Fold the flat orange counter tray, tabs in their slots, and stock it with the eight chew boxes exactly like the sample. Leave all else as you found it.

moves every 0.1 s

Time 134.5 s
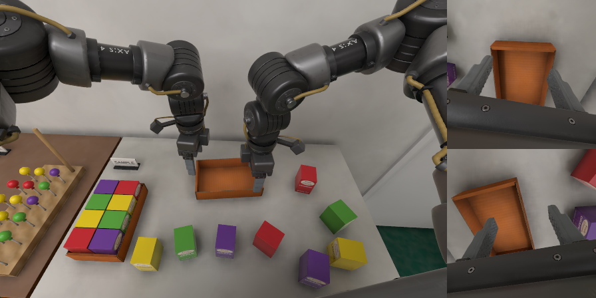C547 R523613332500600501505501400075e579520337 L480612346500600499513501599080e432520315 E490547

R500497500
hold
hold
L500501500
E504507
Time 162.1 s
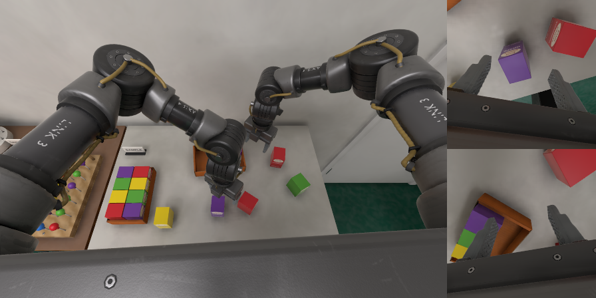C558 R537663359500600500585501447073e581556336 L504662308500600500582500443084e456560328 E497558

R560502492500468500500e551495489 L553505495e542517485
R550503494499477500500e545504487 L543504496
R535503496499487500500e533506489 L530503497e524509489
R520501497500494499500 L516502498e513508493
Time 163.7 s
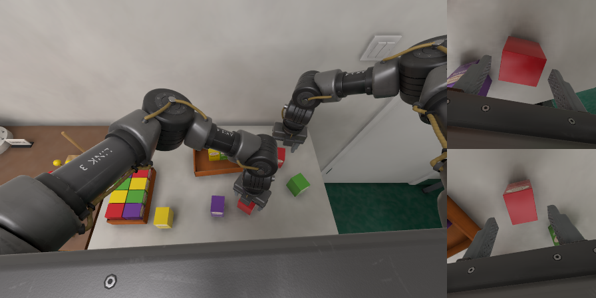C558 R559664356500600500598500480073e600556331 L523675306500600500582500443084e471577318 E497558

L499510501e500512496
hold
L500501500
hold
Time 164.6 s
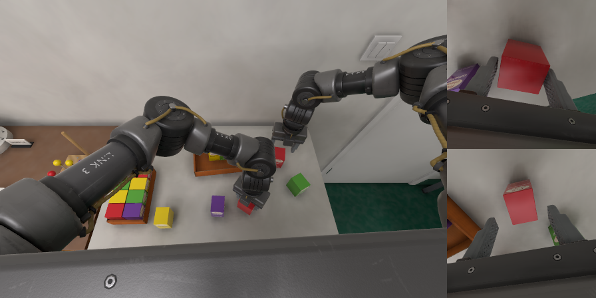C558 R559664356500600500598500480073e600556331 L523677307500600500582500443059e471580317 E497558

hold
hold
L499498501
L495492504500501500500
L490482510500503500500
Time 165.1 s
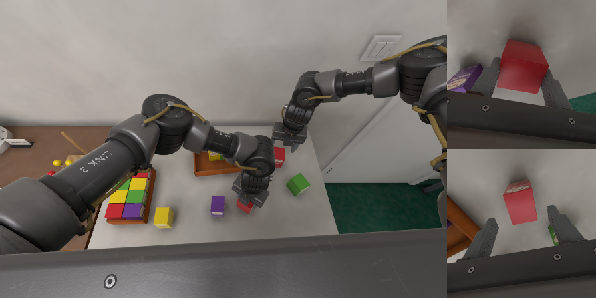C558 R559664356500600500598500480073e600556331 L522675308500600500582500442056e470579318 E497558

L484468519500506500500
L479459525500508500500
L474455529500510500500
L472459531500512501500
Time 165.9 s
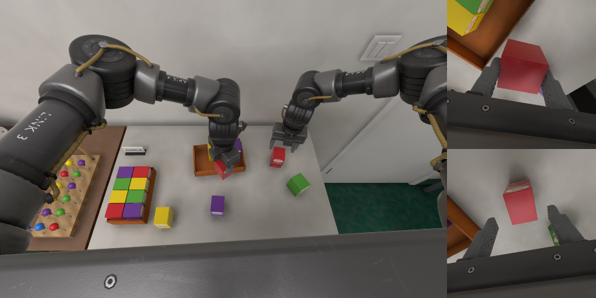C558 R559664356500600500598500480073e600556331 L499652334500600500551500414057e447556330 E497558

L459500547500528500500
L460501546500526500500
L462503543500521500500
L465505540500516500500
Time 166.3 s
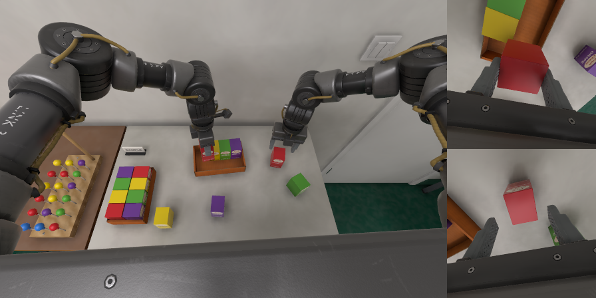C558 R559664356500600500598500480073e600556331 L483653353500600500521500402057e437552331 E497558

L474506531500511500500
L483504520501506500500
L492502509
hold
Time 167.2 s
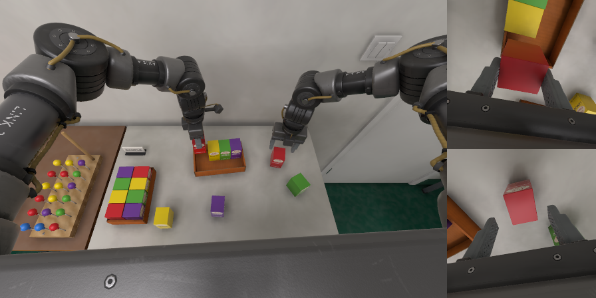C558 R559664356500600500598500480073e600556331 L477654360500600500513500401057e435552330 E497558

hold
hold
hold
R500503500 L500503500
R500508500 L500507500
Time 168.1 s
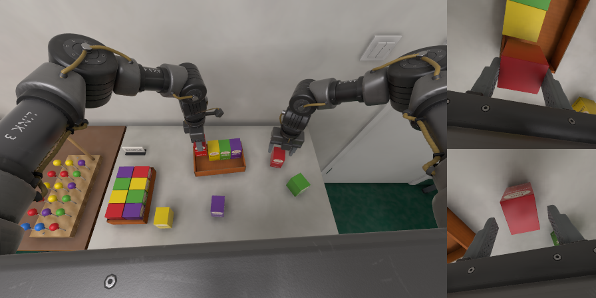C558 R559672356500600500598500480073e598562331 L478661360500600499512499401057e437557330 E497558

R500517500 L500518501
R500510499 L500518501
L500518502
R500501500 L500518502
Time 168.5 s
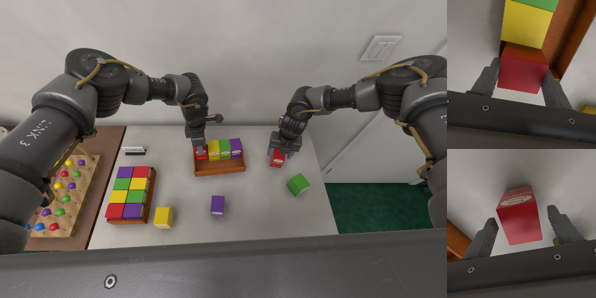C558 R559677356500600500598500480073e597566331 L478669361500600499512499401057e440563329 E497558

L500518502
L499517502
L499513502
L500509502
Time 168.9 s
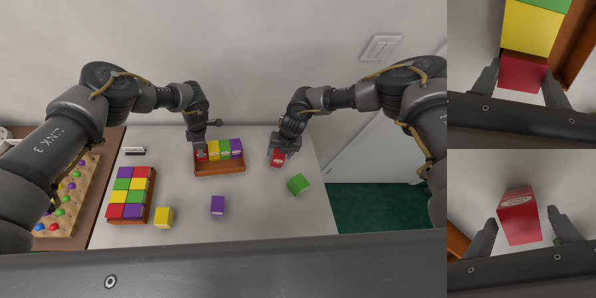C558 R559677356500600500598500480073e597566330 L477675362500600499512499401057e442568328 E497558

hold
L500501500
hold
hold
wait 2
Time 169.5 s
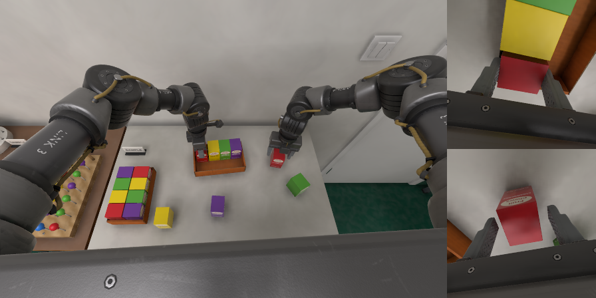C558 R559677356500600500598500480073e597566331 L477677362500600499512499401056e443569327 E497558

L499499500
R499500499
hold
hold
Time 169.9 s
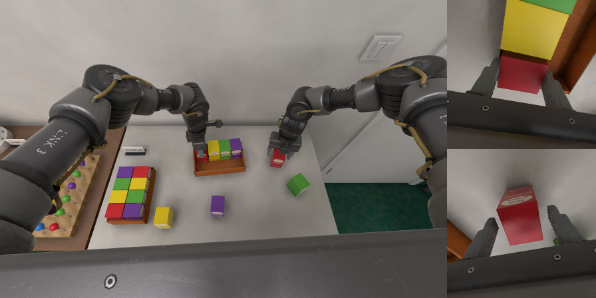C558 R559677356500600500598500480073e597566331 L477677362500600499512499401056e443569328 E497558

hold
R500499500500500500471 L500500500500500500516
hold
hold
hold
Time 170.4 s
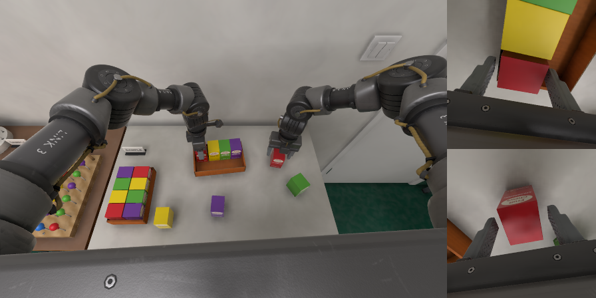C558 R559677356500600500598500480073e597566331 L477677362500600499512499401072e443569328 E497558

hold
hold
hold
hold
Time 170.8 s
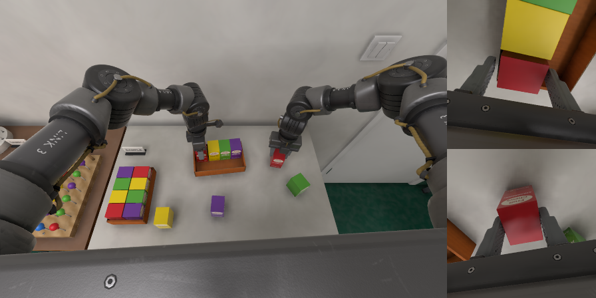C558 R559677356500600500598500480047e597566331 L477677362500600499512499401072e443569328 E497558

R499499500 L500497500
R495492499 L500486500
R489482498500499500500 L500473500
R479466497500497500500 L499469498500499500500
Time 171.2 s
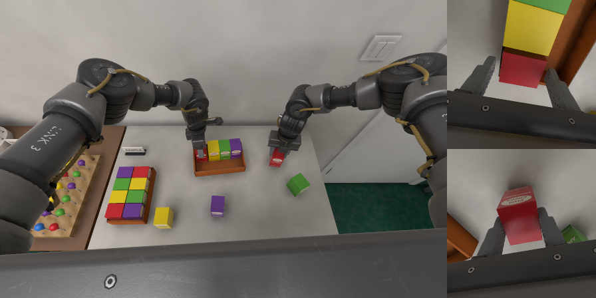C558 R557674355500600500598500481046e596564331 L477672362500600500512500401072e441565328 E497558

R470454496500496500500 L496473492500497500500
R465450495500495500500 L490482477500491500500
R461453495500493500500e477468510 L482489461500483500500
R453469494500488500500e465477510 L477494450500476500500e454497497
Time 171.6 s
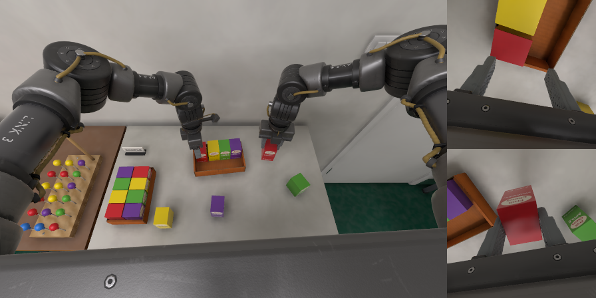C558 R544656354500600500599500488046e591552334 L474663354500600500524500403072e430559330 E497558

R444485492500484500500 L475497446500470500500e455502494
R441499491500485500500 L475499445499465500500e459507492
R445505493500488500500 L475500444499461500500e463511490
R457507494500492500500 L477500445499459500500
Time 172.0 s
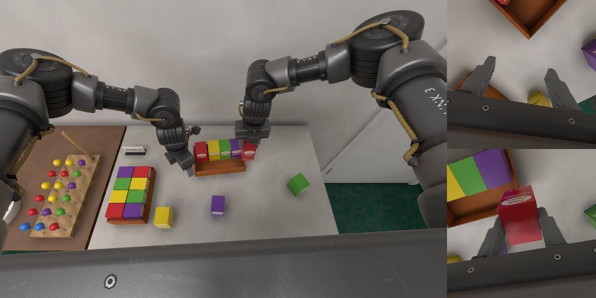C558 R522653351500600500600500508046e572551338 L464662332500600500566500424072e413561327 E497558

R470506496500496500500 L477501444499457501500
R486503498 L477500445500458501500
R495501499 L477500445500460501500
L477501448500467500500
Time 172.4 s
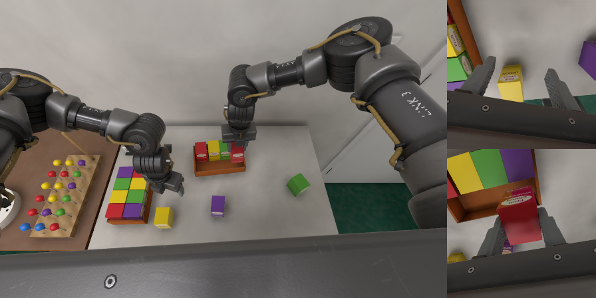C558 R514655350500600500599500511046e564553338 L454663310500600501596501473072e402567322 E497558

L479502452499474500500e485511491
L483503462499483500500
L489502475499490500500
L495501488
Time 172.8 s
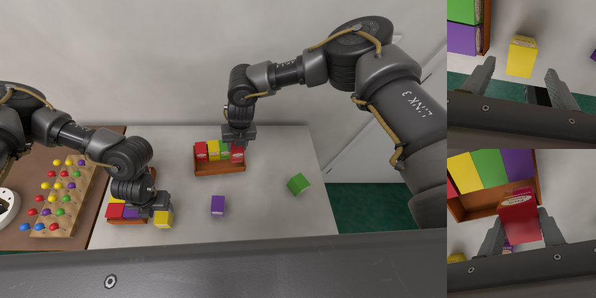C558 R514654350500600500599500511046e564552338 L447663294500600500600500500072e397571318 E497558

L499500495
hold
hold
R500500499500499500500
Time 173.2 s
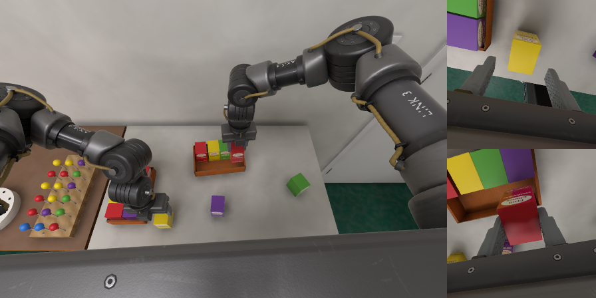C558 R514655350500600500599500511046e564552338 L447663293500600499600500500072e396571318 E497558

hold
hold
R501503501499500500500 L500504500
R501508502 L501509500
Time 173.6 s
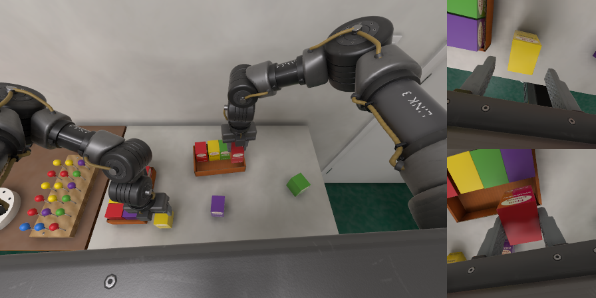C558 R514655350500600500599500512046e564553338 L447664293500600499600500500072e396571318 E497558

R501512502498500500500 L501517500501499500500
R500513503 L501523500
R501513504 L500525499
R501512504 L500523499
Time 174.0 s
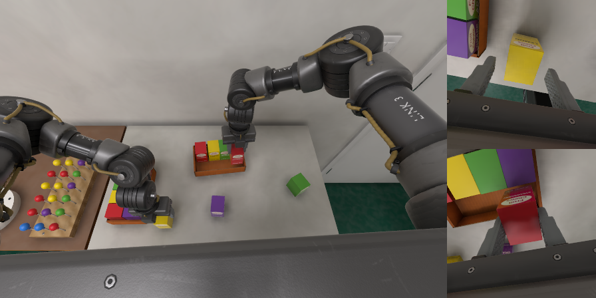C558 R514660351500600498599500512046e563557337 L447672293500600500600500501072e396578315 E497558

R501514503 L500517500
R501517501 L501511500
R502520499 L501505500
R503520499
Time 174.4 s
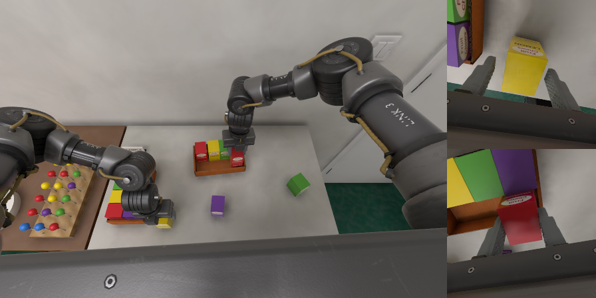C558 R515667352500600498599500512046e561562337 L447677293500600500600500501072e395582313 E497558

R503520499
R503519499
R502516499
R502511499
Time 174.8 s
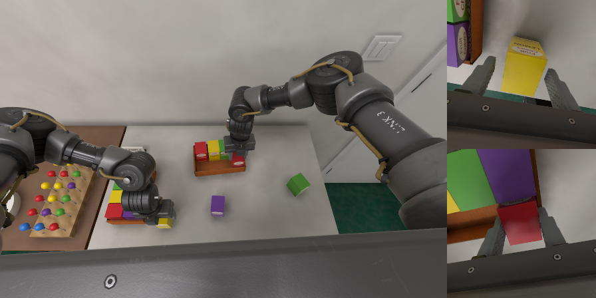C558 R516675351500600498599500512046e561567335 L448677293500600500600500501072e395582313 E497558

R501505500
hold
R500500500
hold
hold
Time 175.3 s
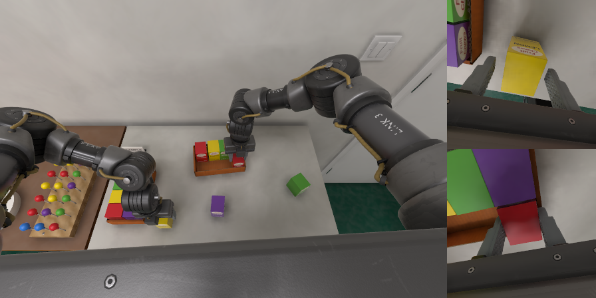C558 R516676351500600498599500512046e560569335 L448677293500600500600500501072e395582313 E497558

R500500500499499500514 L500500500500500500471
hold
R500500500500500500500
hold
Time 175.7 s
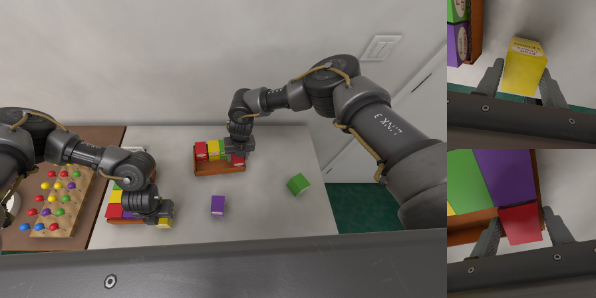C558 R516676351500600498599500512060e560569335 L448677293500600500600500501046e395582313 E497558

hold
hold
R500492500 L502495502
R500479500 L507487506
R501470499 L514474514500499500500
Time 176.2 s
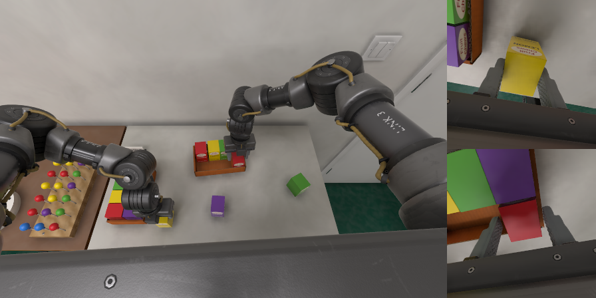C558 R516673351500600498599500512060e562566336 L449675294500600500600500501046e396581314 E497558

R504470498e508475505 L522461522e523465524
R515477493500498500500 L528454529500499499500e528457524
R532486486500495500500 L531456531500499499500e527456522
R547493479500493500500 L534464535500498499500e531457519
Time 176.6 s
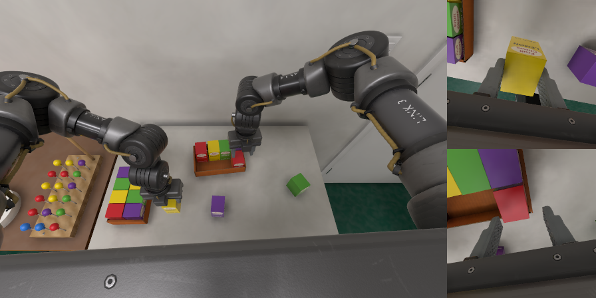C558 R522664349500600498599500515060e569558337 L459659304501600500600499503046e406566323 E497558

R554497476500491500500 L539475539500497499500e533465516
R555499475500490500500 L542486542500497498500e532478511
R556500474500488500500e557500487 L544495545500497498500
R555500474500486500500e560504482 L544499547500497498500
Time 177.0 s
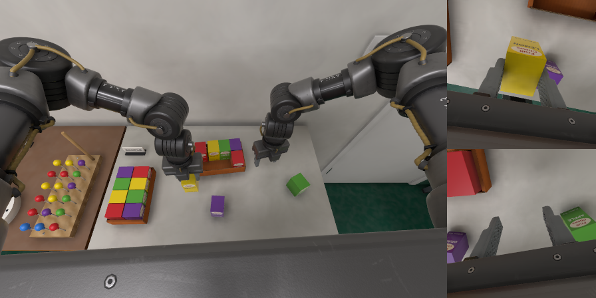C558 R544663339500600499596500529060e591555334 L475652321503600500600497507046e419556329 E497558

R555500475500486500500 L545500546501496497500
R554501475500487500500e556504475 L545501546e537507502
R552502476501490500500e555507470 L543503544501498498500
R544503480500493500500 L536505537500498499500
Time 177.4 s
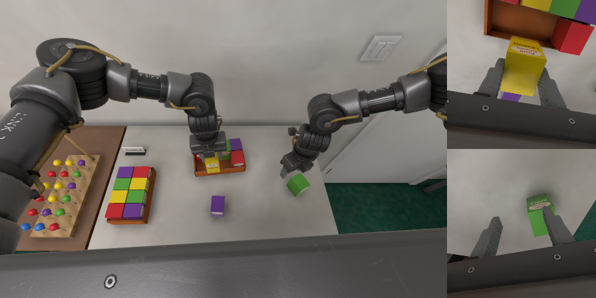C558 R566663329500600500589500546060e615557324 L493653340506600500599494511046e435557330 E497558

R531502486500496500500 L526505527
R517501492 L514504516501499499500
R506500496 L504502507
hold
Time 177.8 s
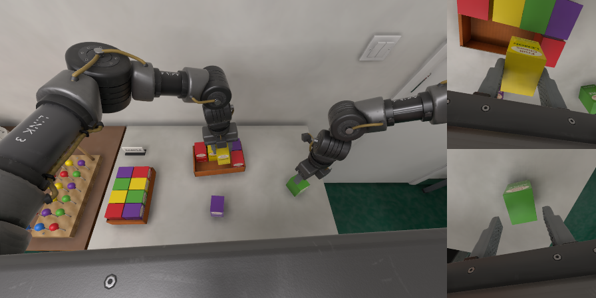C558 R574664325500600500587500549060e623557318 L500654348507600501599493513046e443559329 E497558

hold
hold
hold
hold
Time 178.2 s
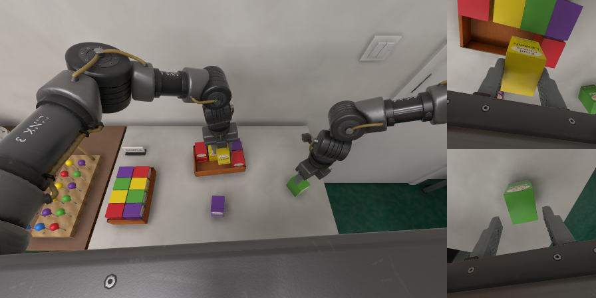C558 R575664325500600500587500549060e623557318 L500654348507600501599493513046e444559330 E497558

R500503500500500500513 L500503500
R500508500 L499507501500500499500
R500516500 L499512501500500497500
R500523500 L499515502500500496500
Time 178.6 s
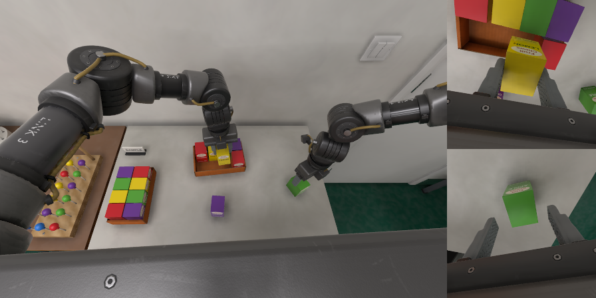C558 R575667325500600500587500549073e623560318 L500657348509600501599491513046e443561329 E497558

R500525499500501500500 L498514504501500496500
R500523500 L498512505501500496500
R500516500 L497513504501500495500
R500510500 L498515501501500494500
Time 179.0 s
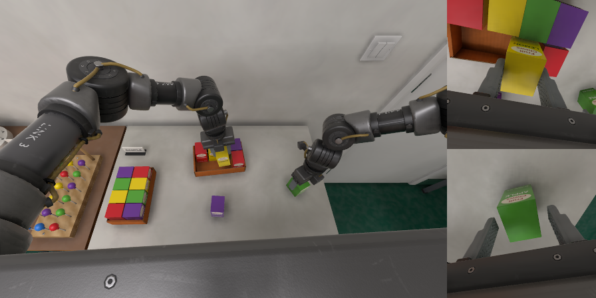C558 R575676325500600500588500548073e621566318 L500663350514599502598485512046e439566328 E497558

L498518499501500495500
L500518498500500496500
L502518498
L504518499500500499500
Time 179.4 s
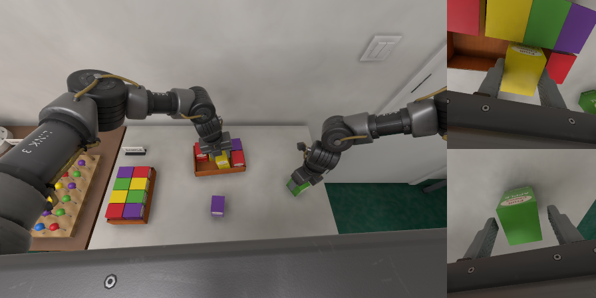C558 R575677325500600500588500548073e621567318 L500670350520598502597480512046e437572327 E497558

L505517500
L504514500
R500500499 L503508500
hold
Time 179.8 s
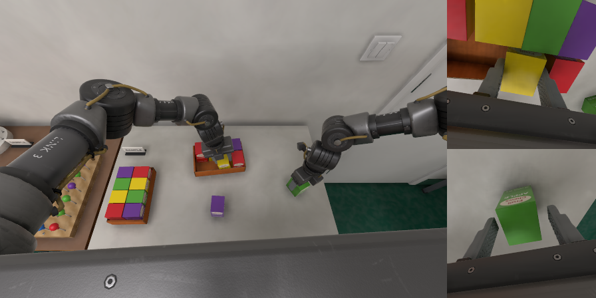C558 R575677325500600500588500548073e621567317 L501676349520598502597480512046e440576326 E497558

hold
hold
R500500500500500500471 L500500499500500500506
hold
hold
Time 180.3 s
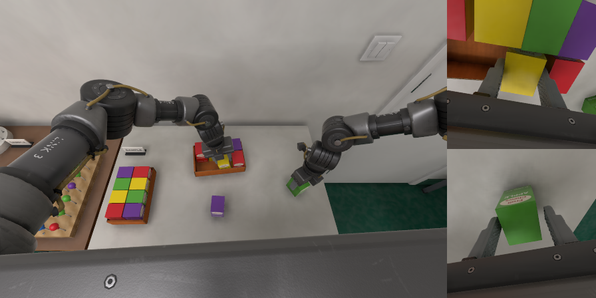C558 R575677325500600500588500548056e621567317 L501676349520598502597480512048e440576326 E497558

L499500500
R499498500 L499498500
R494491502500501500500 L500486500
R486482504 L499474499
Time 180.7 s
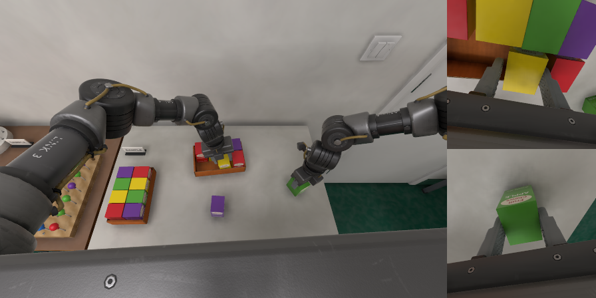C558 R574676325500600500588500548046e620566318 L501674349520598502597480512052e439575326 E497558

R474468506500502499500 L495476494
R465457508500503499500e474474522 L488486486500501501500
R457455511500504499500e465470526 L478490474500502502500
R454461512500505499500 L469487464500503503500
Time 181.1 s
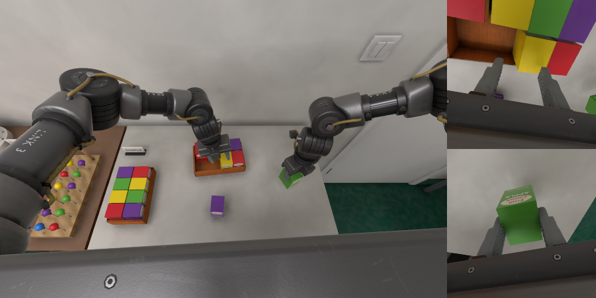C558 R562661328500600500590500544046e611557326 L497667344519598502598481511052e432570328 E497558

R449471513500507498500 L464487458500504504500
R445479513500508498500 L463489455500505506500e473489499
R442489514501508499500 L463492455499505507500e480489499
R439495515501509499500 L463493455499506508500e484491499
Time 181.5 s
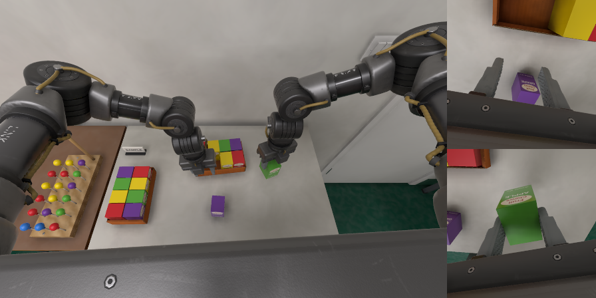C558 R540652334503600500594497535046e590552335 L482662327512599502599488505052e420566327 E497558

R438499516501509498500 L463493455499506508500e487493499
R436499516501509498500 L463492455499506507500e489493499
R438500516501509498500 L465491458499504506500
R438500515501509499500 L468491461499503505500
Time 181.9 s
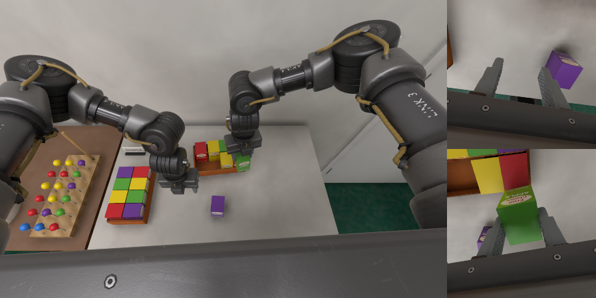C558 R515652340506600501597494522046e564554338 L468659309503600501600497498052e415563327 E497558

R440502515501508499500 L475493469499502503500
R444504514501507500500 L483495479499502502500
R457505511501504500500 L492498490
R470504508501502500500
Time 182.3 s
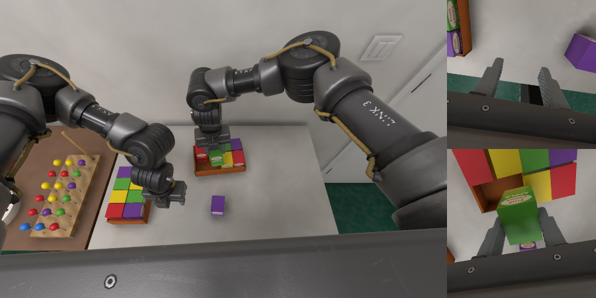C558 R493654346507600501599493513046e541557334 L460656300500600500600500495052e412562326 E497558

R486502504
hold
hold
hold
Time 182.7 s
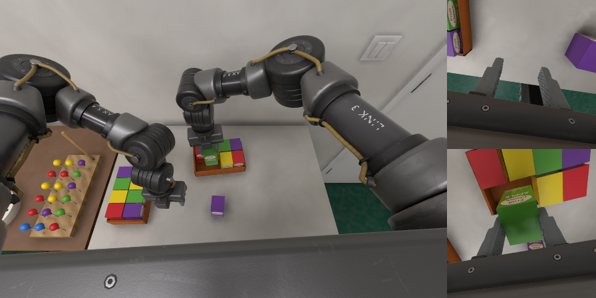C558 R489654347507600501599493512046e536558332 L460656300500600500600500495052e412562326 E497558

hold
R500504501500500499500 L499500500
R500508501
R500512501500500497500
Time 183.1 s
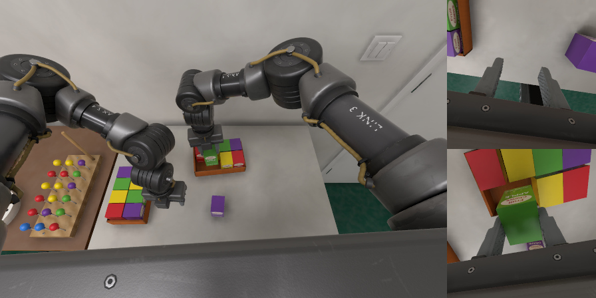C558 R489656347508600501599492512046e535559332 L460657300500600500600500495052e412562326 E497558

R500514502500500496500
R499514503500501496500
R499512504501500496500
R498512504501500495500
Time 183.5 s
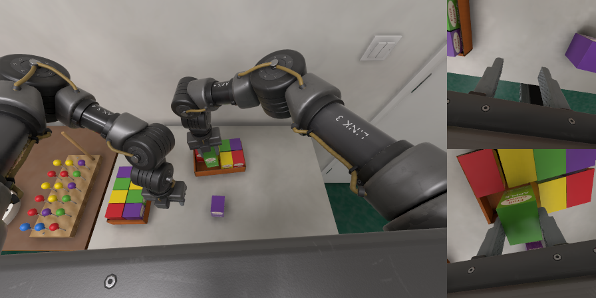C558 R489661348513599501598487512046e529563329 L460656300500600500600500495052e412562326 E497558

R498515502501500494500
R498517499501500495500
R499518498501500496500
R502519498
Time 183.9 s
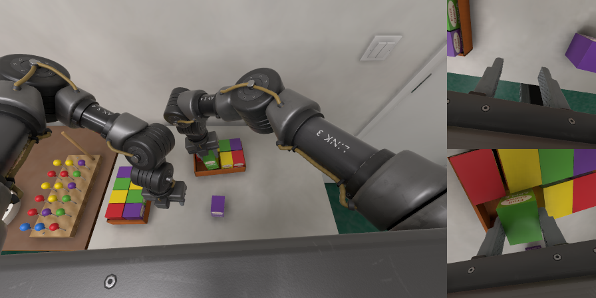C558 R488668348520598502597480511046e520569323 L460656300500600500600500495052e412562326 E497558

R505519499
R506517500
R505514501
R502508500
